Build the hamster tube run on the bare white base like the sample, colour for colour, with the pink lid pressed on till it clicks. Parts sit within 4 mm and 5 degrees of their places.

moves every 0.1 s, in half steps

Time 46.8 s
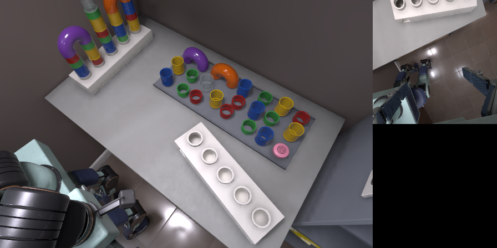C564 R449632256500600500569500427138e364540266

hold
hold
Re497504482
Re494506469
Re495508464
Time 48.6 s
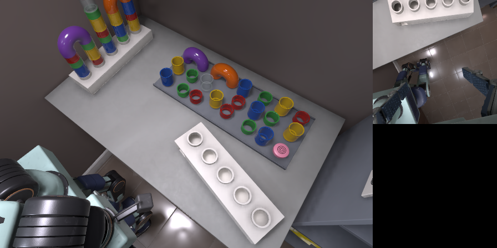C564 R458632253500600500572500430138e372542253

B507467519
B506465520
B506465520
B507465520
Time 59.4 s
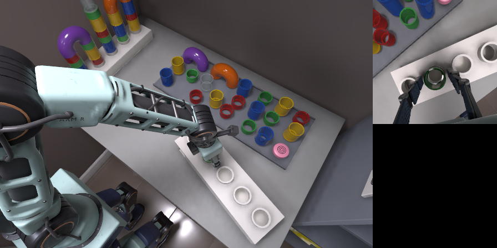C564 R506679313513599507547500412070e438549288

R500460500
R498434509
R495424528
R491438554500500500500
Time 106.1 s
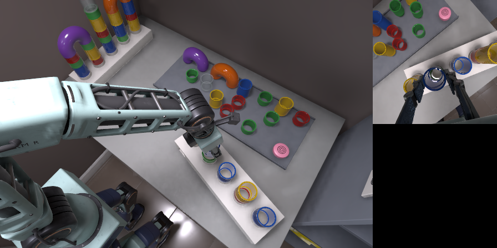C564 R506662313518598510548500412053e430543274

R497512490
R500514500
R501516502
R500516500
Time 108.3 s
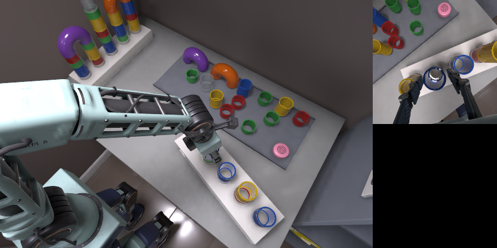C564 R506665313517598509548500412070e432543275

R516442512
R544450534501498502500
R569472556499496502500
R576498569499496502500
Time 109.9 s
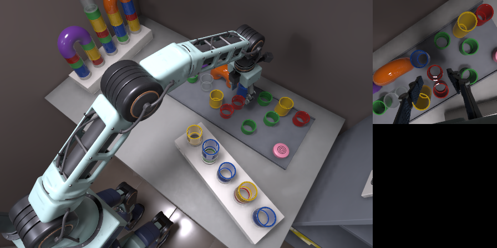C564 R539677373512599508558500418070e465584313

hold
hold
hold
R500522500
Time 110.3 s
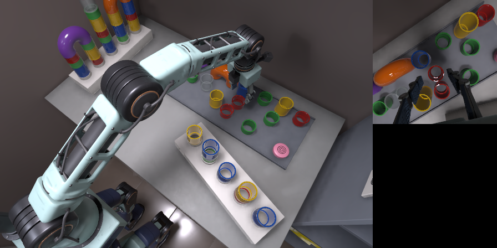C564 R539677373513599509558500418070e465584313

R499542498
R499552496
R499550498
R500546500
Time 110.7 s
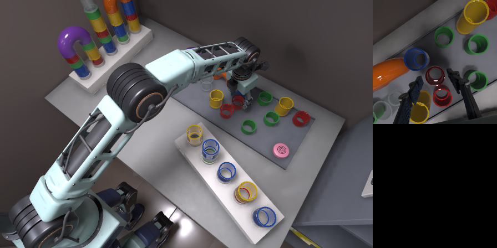C564 R539688373512599509558500418070e467587314

R500540500500500500477
R500522500
hold
R500502500
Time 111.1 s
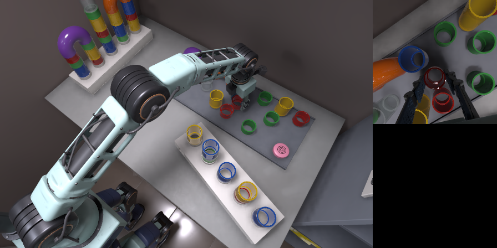C564 R539692373512599509558500418053e467590315

hold
hold
R500500500500500500493
R500500500500500500504
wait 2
R500470500
R499438498
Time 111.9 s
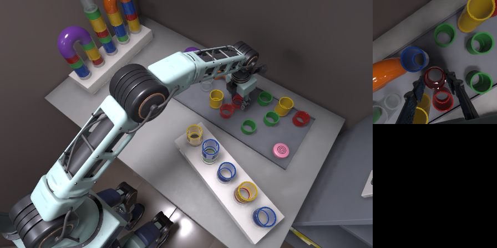C564 R539688373513599509558500418053e467589314

R494412491
R485410481
R469414461
R456430441499502502500
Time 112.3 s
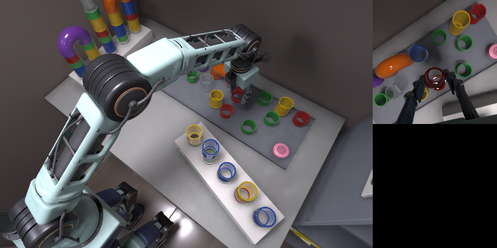C564 R534670367513599509558500418053e461576309

R447444431
R442456428498502501500
R435466426498502501500
R429472428
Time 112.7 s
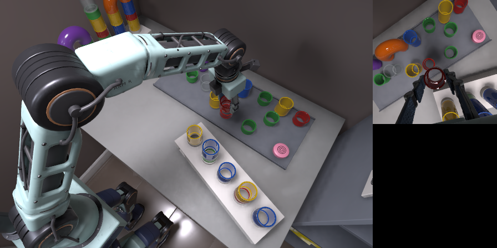C564 R520661351513599509557500417053e449558297

R426482431499502502500
R425488435
R434494447
R448498458
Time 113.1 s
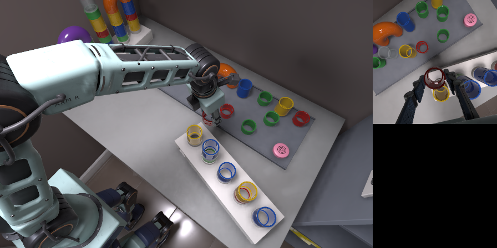C564 R505658338513599509556500417053e436548286

R471500477
hold
hold
R501502502
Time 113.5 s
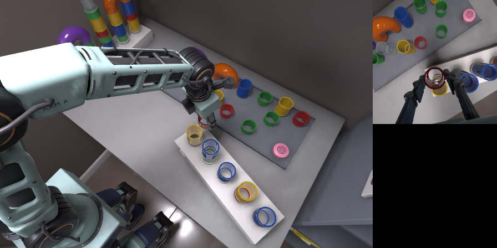C564 R503658336512599508556500417053e434546284

R495500497
R478500485
R460500473
R454502469
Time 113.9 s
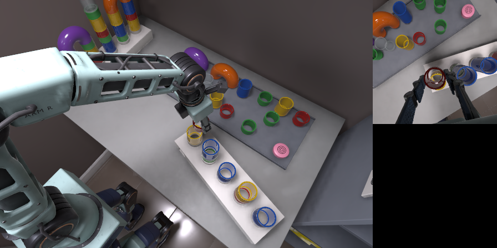C564 R497659332513599509556500417053e431544281

R460504473
R478508485
R493512496
R500516500
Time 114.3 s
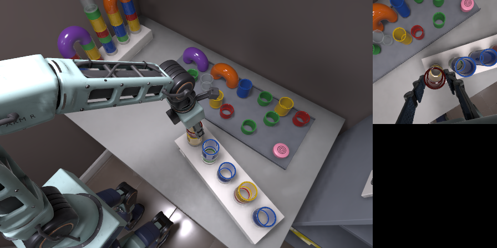C564 R493661330512599508556500417053e427543278

R500516500
R499516498
R500516500
R502510499
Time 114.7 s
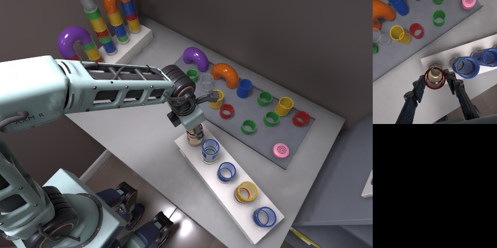C564 R493664330512599508556500417053e429544279

hold
R500502500
hold
R500502500500500500517
R500502500
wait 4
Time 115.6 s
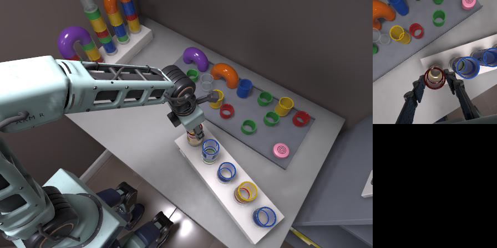C564 R493664330512599508556500417056e429544279

hold
hold
hold
hold
R502496501
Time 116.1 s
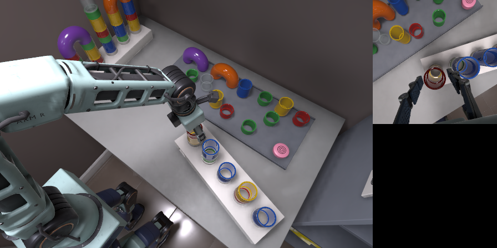C564 R493664330512599508556500417070e429544279

R513476511
R531456523499502498500
R551464538502512493500
R570482554503524489500
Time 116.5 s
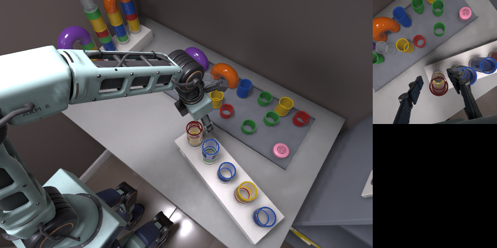C564 R501657336516598508551499414070e430544281

R577502566503526487500
R580514574503522487500
R577522579505522486500
R571528581506524484500
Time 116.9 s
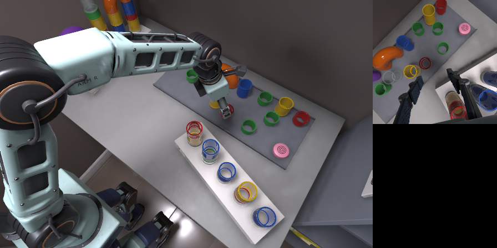C564 R518660352526596506534497406070e439552295

R567532582506526482500
R565534582506526482500
R563534583506526484500
R563536583506526484500
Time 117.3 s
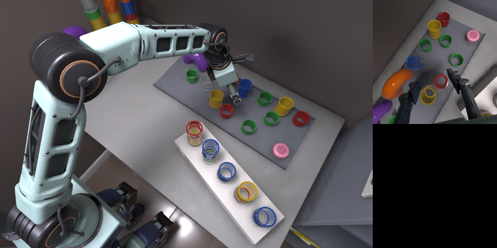C564 R532667369538593503514497401070e445566312

R563538583504524484500
R559538582504522484500
R552532571505520486500
R540526558505516488500
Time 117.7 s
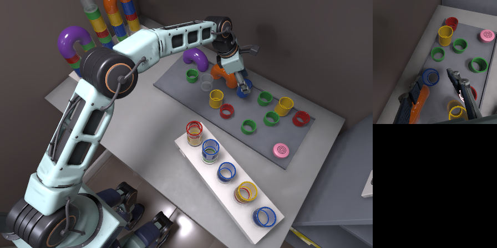C564 R544675386546589498497499400070e450587327

R523516531
R509506510501502498500
hold
R500500500
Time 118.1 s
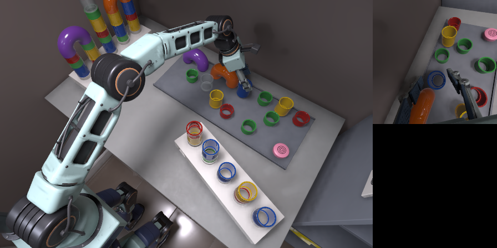C564 R546676388547588497495500400070e452595330

R498502501
R496522499
R496544499
R498554499
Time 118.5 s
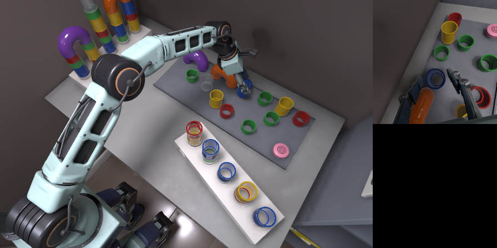C564 R545683388548588497495500400070e452596331

R500544500500500500477
R499526498
R500510500
R500502500
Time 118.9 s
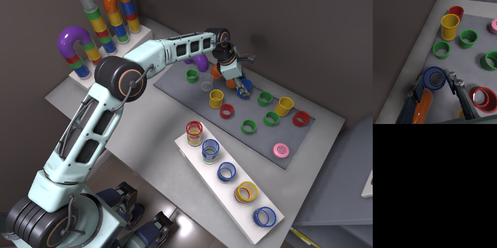C564 R545687388548588497495500400054e452599332

hold
hold
R500502500500500500492
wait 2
R494474491
R487444481500502500500
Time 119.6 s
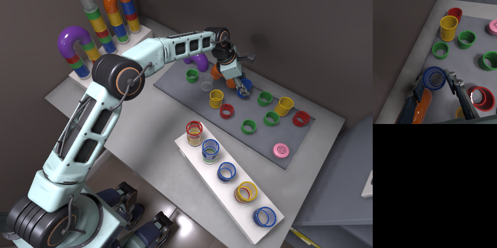C564 R545684387548588497495500400054e452596331

R474424465502508499500
R462426450500516500500
R455430439498520501500
R452434434498520501500
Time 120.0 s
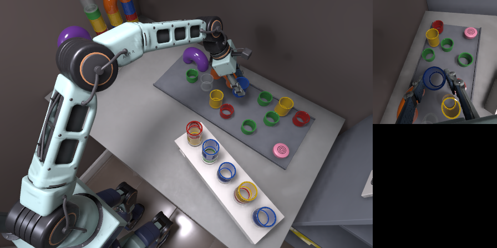C564 R536668376548588493484501401054e443580326

R449438431498520501500
R446440429498522501500
R445444432498524501500
R443448432498524501500
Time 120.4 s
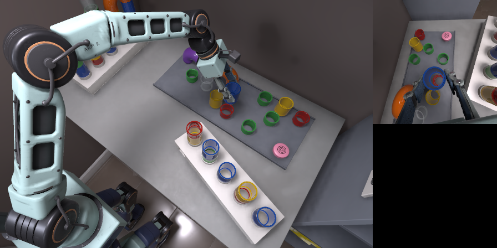C564 R524656361546588486469501405054e431565319

R438452429498518501500
R434456430498512501500
R432464431
R431472433498504501500
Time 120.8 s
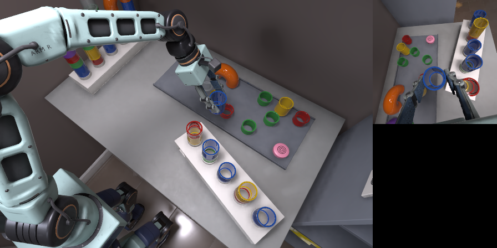C564 R510648346545588483462501407054e419553306

R436482445
R448492458498504501500
R471498477
hold
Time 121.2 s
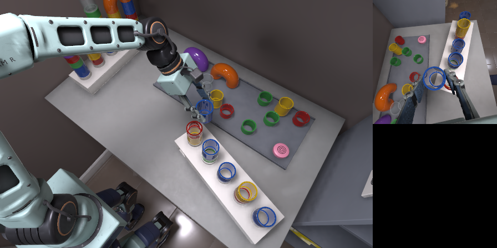C564 R501646338545587481460500408054e413547296

hold
hold
R481500482
R462502465
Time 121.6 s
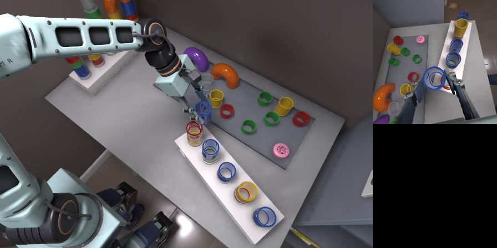C564 R498646336544588481460500408054e413546294

R457502462
R465504470
R481508484499500502500
R494510493
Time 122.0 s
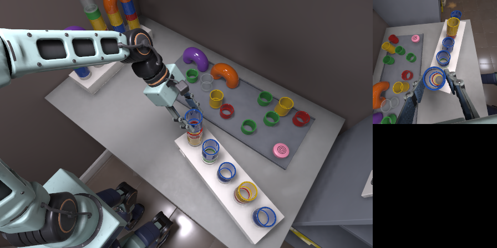C564 R492647330544588481461500408054e411543286

R500514500
R501516502
R500516500
R500516500
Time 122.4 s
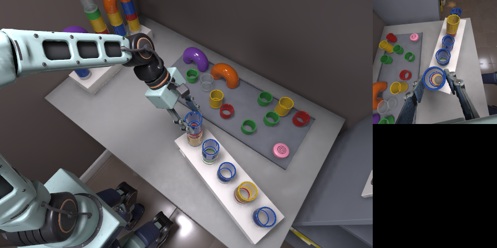C564 R492651330544588481461500408054e411544288

R500510500
hold
hold
R500500500500500500516
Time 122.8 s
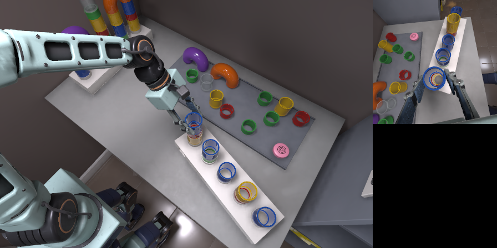C564 R492652330544588481461500408054e411544289

hold
hold
hold
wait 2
R496498501
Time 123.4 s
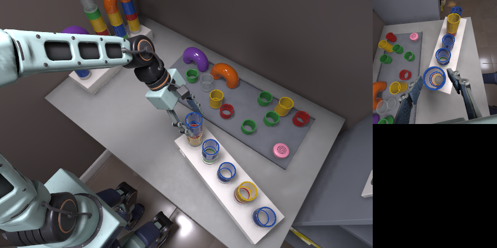C564 R492652330544588481461500408070e411544289

R472488512
R447478526
R436478548
R441488567500498500500
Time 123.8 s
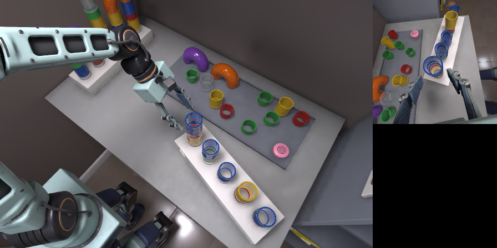C564 R483648336544588481461500408070e409543287

R465508580500488506500
R489524584501478512500
R510536584502474516500
R518542592502472516500
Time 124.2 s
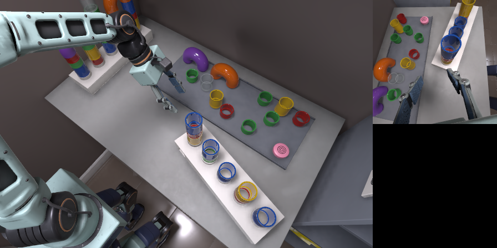C564 R478651351541590486471498404070e409548298

R522546598502472516500
R522546598502472514500
R523544595504472514500
R524544593504474514500
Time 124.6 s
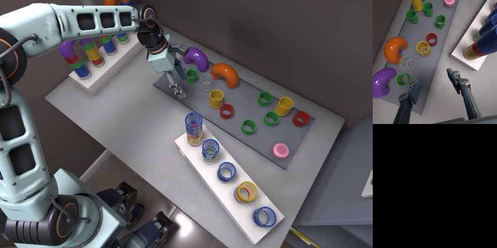C564 R483662375531595494494496400070e417558314

R524544593504474514500
R524546597504474514500
R524546597504474514500
R523546595504474514500
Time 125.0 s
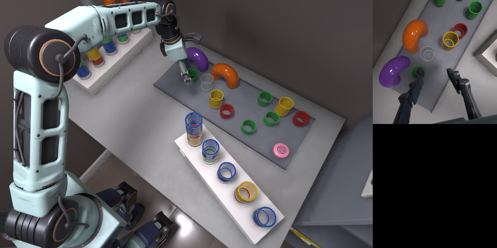C564 R488671396521598500514497401070e429573326

R521538579503478512500
R517530564503482510500
R509516535
R503506512
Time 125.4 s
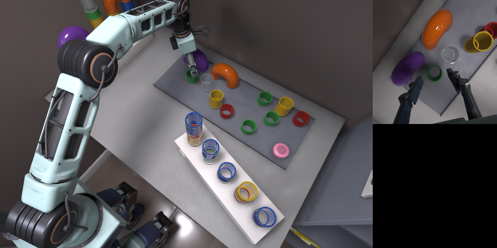C564 R491678409514599503526499403070e438588333

hold
hold
R500518500
R498538501
